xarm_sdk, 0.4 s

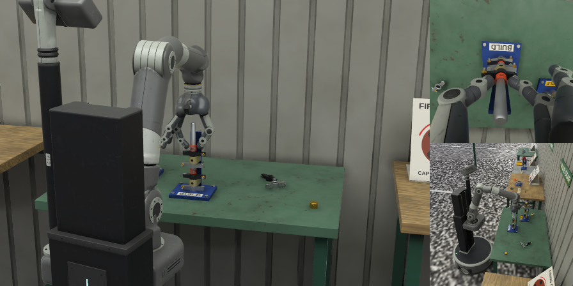R 569 89 182, 0 0 -100, -20 98 0, 26, tips 0 -26 176, 30 95 176, 0 23 178, -30 95 176. Base. Camera -1255 -839 757, 87 41 -27, 42 -91 1
arm.set_servo_cartesian([568.5, 88.7, 181.8, 179.8, 0.2, -168.2])
arm.set_gripper_position(143)
arm.move_thumb(0.0, -26.1, 175.7)
arm.move_index(30.3, 95.4, 175.9)
arm.move_middle(0.0, 22.7, 178.4)
arm.move_ring(-30.3, 95.4, 176.0)
base.move(0.0, 0.0, 0.0)

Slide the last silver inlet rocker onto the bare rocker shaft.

arm.set_servo_cartesian([554.2, 83.8, 197.3, 180.0, 0.4, -168.9])
arm.set_gripper_position(501)
arm.move_thumb(0.0, -59.3, 175.9)
arm.move_index(30.3, 122.4, 159.5)
arm.move_middle(0.0, 57.2, 178.5)
arm.move_ring(-30.3, 121.2, 160.1)
